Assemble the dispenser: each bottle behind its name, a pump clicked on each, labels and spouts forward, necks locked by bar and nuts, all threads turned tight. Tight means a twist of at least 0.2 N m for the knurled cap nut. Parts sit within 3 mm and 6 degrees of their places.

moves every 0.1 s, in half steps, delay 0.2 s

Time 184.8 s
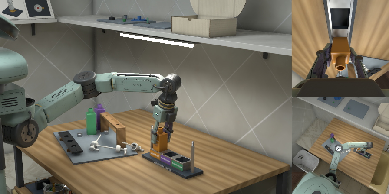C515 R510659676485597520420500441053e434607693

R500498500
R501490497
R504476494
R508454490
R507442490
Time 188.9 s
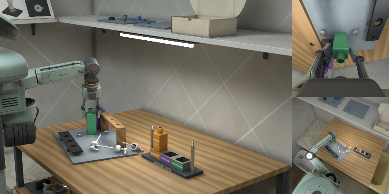C515 R430657753493597524403500474054e351611708

R498510501
hold
R500500500
R500500500500500500478
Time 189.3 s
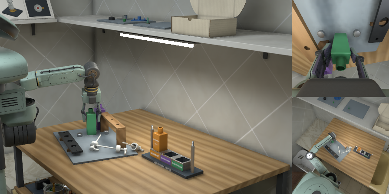C515 R430661754493597525403500474054e350613708

R500500500
hold
hold
hold
hold
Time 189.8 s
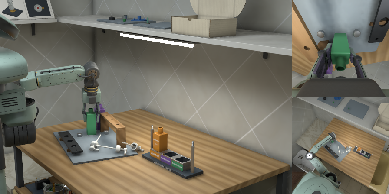C515 R430661754493597525403500474044e350613708

hold
hold
hold
hold
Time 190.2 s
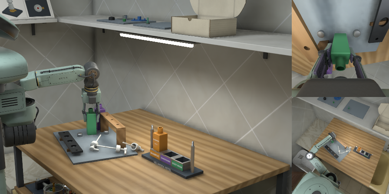C515 R430661754493597525403500474043e350613708

R500490500
R500478500
R498460496
R496448486500496500500
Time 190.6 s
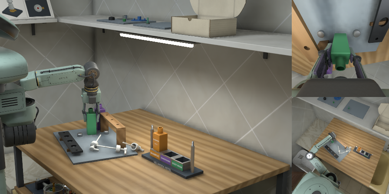C515 R430660754493597525403500474043e350613708

R484454459500486500500e484472485
R472470429500476500500e470470478
R467486403500468500500e462474475
R469494389498462501500e468478477
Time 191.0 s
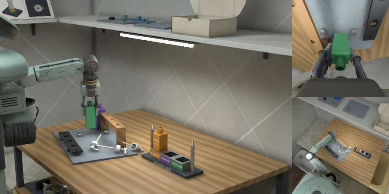C515 R429651750493597524405500470043e349608706

R481500386498460501500e484476483
R499500391498460501500e505474491
R520500394498460501500e528468498
R539498397498460501500e551462506
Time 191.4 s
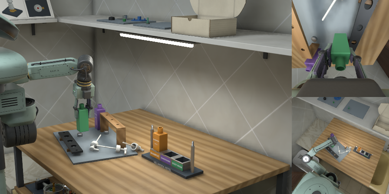C515 R423649728487596523415501447043e342603701

R558498401498460501500e575458510
R575498405498460501500e593458513
R588498408497460499500e611484522
R594496407497460499500e620494523
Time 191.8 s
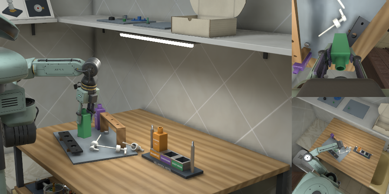C515 R430649706481596518434501425043e352595702

R591496410499460498500e620498514
R593496410499460498500e621506507
R593498410499462498500
R592498412499462498500e618506489
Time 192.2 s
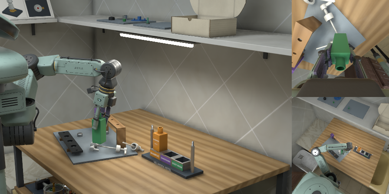C515 R449648687476596511459500409043e377592705

R593496410499460498500e617512482
R592496412499462498500e609504470
R594496416499462498500
R598496421499460498500e605518461
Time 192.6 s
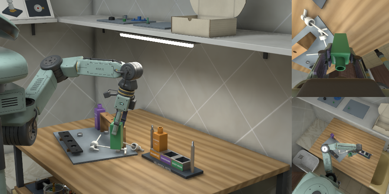C515 R468647667474596504486500401043e402593703

R600498435499460498500e601528461
R605500450499460498500e590520453
R611500465501460497500e585512444
R616500480501462497500e579514438
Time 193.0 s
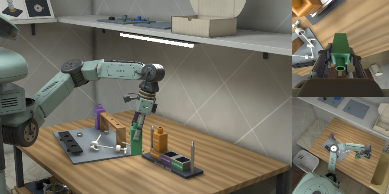C515 R489646651474596496515500401043e425596694

R624500497501460497500e581520431
R620502509501462497500e578526425
R607508513501466497500e569524425
R585512514501474497500e556520429
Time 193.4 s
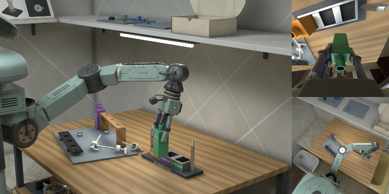C515 R513646645476596489543500410043e443599680

R549516511501486497500
R519514509501494497500
R502508505
R500504504
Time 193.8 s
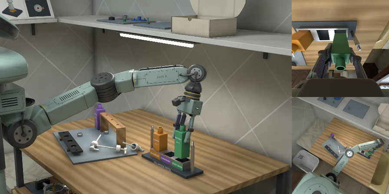C515 R531648647478596484559500419043e456604666

hold
hold
hold
hold
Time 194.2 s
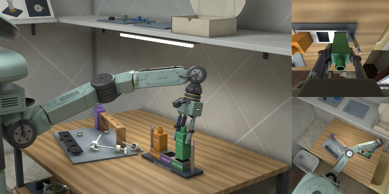C515 R531649648479597484560500420043e455605666

hold
R498504501
R498506501
R501510502
R501510502
R500512500
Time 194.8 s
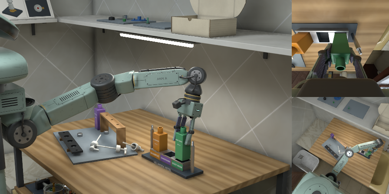C515 R531650648479597484560500420043e455605667

R500512500
R500512500
R500510500
R500510500
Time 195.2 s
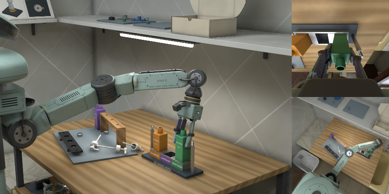C515 R531653648479597484560500420043e455606668

R500512500
R500512500
R500512500
R500512500
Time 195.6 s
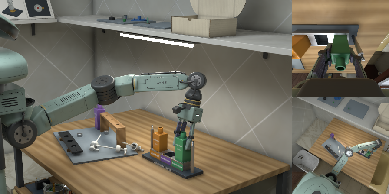C515 R531655648479597484560500420043e455607669

R500512500
R500510500
R500510500
R500510500
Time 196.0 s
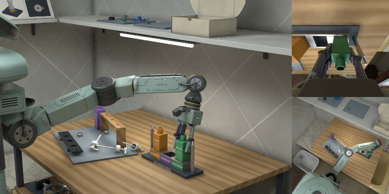C515 R531658648479597484560500420043e455608670

R500508500
R500504500
R500504500
hold
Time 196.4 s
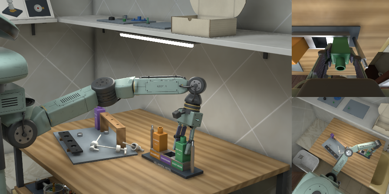C515 R531659648479597484560500420043e455609670

hold
R500500500
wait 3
R500500500500500500511
hold
hold
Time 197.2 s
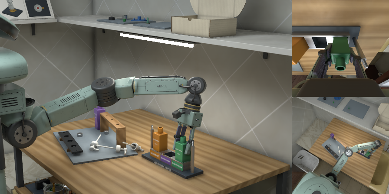C515 R531659648479597484560500420043e455609670

hold
R500498500
R503490501
R506476504
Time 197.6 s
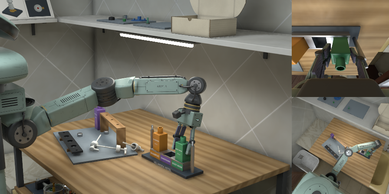C515 R531659648479597484560500420054e455609670

R510458507
R509446505
R504442498502500499500
R492450486503502497500
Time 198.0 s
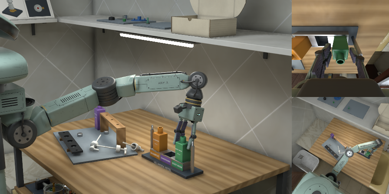C515 R533653649479597484560500420054e456608667

R474462472506502493500e468460527
R456476470507502490500e451456551
R438490475506502489500e434456567
R428500495506504489500e425472578
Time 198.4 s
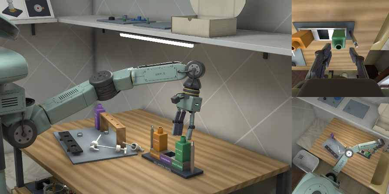C515 R529643645483598488559500419054e454602667

R422504526506504489500e421490586
R422504555506504489500e415510589
R423504581507502486500e409524590
R423504596508502488500e398516579
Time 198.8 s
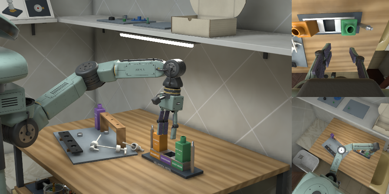C515 R514643647492599493556499417054e439596683

R419504607508504488500e387508571
R420504609508504488500e382508560
R423504603506504489500e384510548
R421506606508504488500e379512539
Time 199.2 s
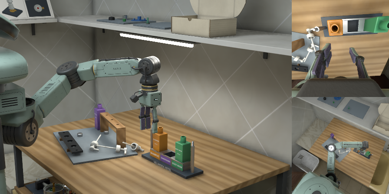C515 R497644667502600499554498416054e417599700

R422504603508504488500e382520531
R423504603508502490500e385522521
R425504602508502490500e388526513
R423504603508504488500e387532507
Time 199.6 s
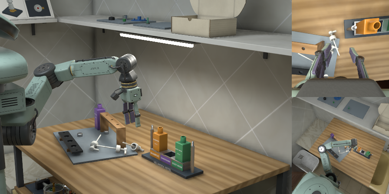C515 R481645689512599504552497414054e391602709

R420504604508504488500e388536500
R422504603508504488500e394538493
R423504603509504487500e402538487
R422504603509502487500e409542484
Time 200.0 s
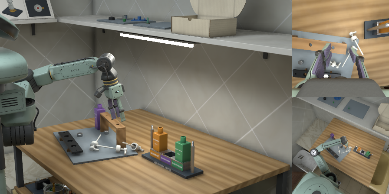C515 R464645711522597509549497413054e367609711

R422504603508502488500e417546481
R423506603508504488500e429544479
R422504603509504487500e435542477
R425504602509502487500e446540478
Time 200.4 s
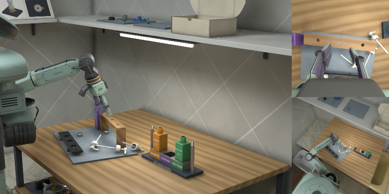C515 R448646733532594514547497412054e347618708

R434504598509502487500e462536484
R453504596509502487500e478532490
R480502588508502488500
R510502576508502488500
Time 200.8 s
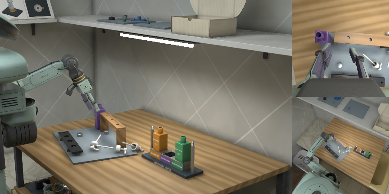C515 R433647755541589519544498410054e335627704

R540500565510504489500
R554500552508502490500e543508522
R552500533506500493500e537500518
R539498518505500496500e525498513
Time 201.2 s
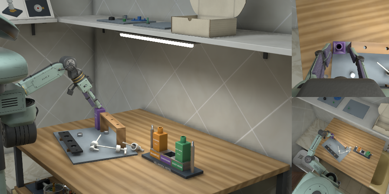C515 R436648771550584522542499409054e339632706

R523498507
R507500501
hold
hold
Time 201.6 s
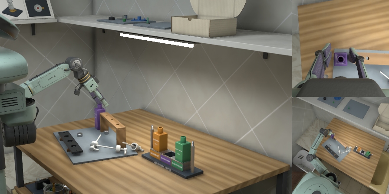C515 R443648775552582524542500409054e345632709

hold
R499506498
R497516497
R491530495
R489540494
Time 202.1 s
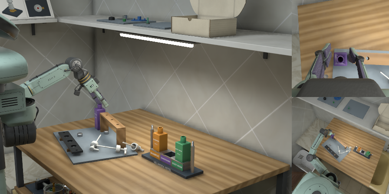C515 R443648775552582524542500409054e345632709

R486544493499500498500
R488542492e480524489
R489532494
R494522496
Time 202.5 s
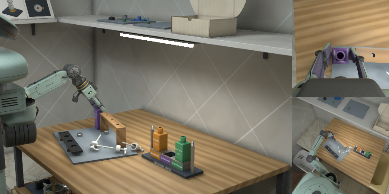C515 R440657773552582524542500409054e342638707

hold
hold
R502502499501500502478
hold
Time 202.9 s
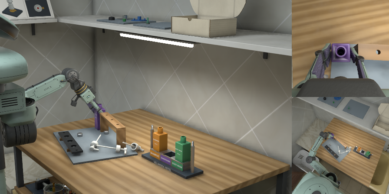C515 R439660773553582524542500409054e339640706

R502502499500500500500
R500500500
hold
hold
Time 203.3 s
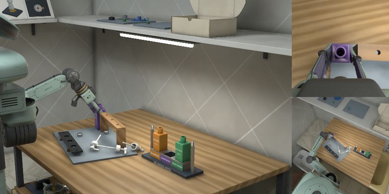C515 R439661773552582524542500409044e340640706

hold
hold
hold
hold
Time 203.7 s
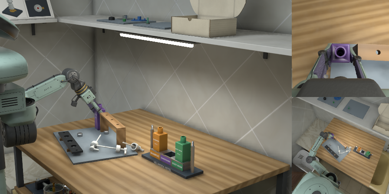C515 R439661773552582524542500409043e339640706

R500490500
R500476500
R500452500
R500430500e509458505
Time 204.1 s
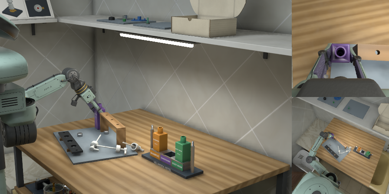C515 R439659773552582524542500409043e340640706

R500408500e514444507
R502390499e519434507
R506386493500498500500e522430505
R512390483e523432503
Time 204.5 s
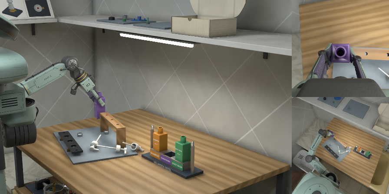C515 R439643773552582524542500409043e341632707

R524406470500496500500e522442501
R533422457e522450499
R545442440500496500500e519460498
R557458426e516466497
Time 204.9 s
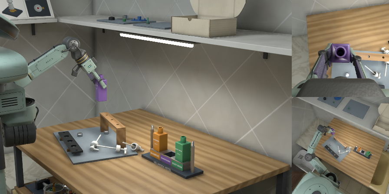C515 R442621768552582525544500410043e346618708

R566480413500496500500e517472499
R576490400500496500500e522474501
R578498395500496500500e529474502
R579500394500496500500e536470501
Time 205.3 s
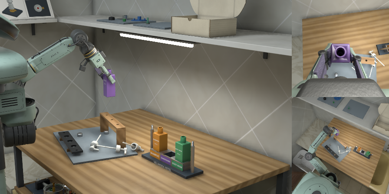C515 R455614751551582527547500412043e350610707

R579502394497496499500e547466501
R580500391497496499500e555462501
R579500394500496500500e572482509
R578498397500496500500e584490510
